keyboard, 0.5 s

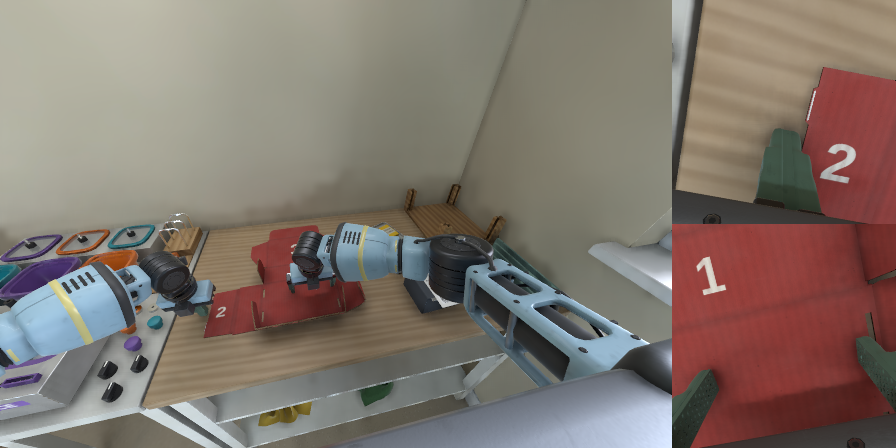R -73 573 435, -5 97 25, 98 0 21, 110. L -374 576 351, -4 99 16, 98 1 20, 0. Base. Camera 1450, 0 61 79, 100 0 0

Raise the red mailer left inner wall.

L> d6 r5 w1
